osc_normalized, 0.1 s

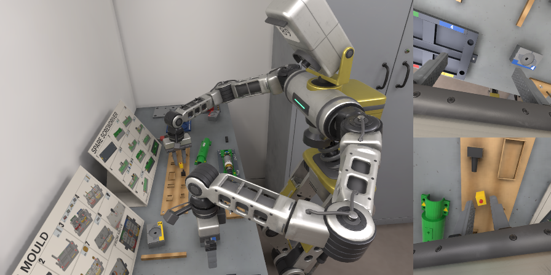R 522 -237 36, 0 0 -100, 98 22 0, 27. L 465 297 153, 0 0 -100, 0 -100 0, 110. Base. Camera 496 766 758, -8 -85 -52, -99 14 -7

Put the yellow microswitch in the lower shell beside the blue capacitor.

[0.000, 0.000, -0.004, 0.000, 0.000, 0.000, 0.51, 0.000, 0.000, 0.000, 0.000, 0.000, 0.000, -1.00, 0.000, 0.000, 0.000]
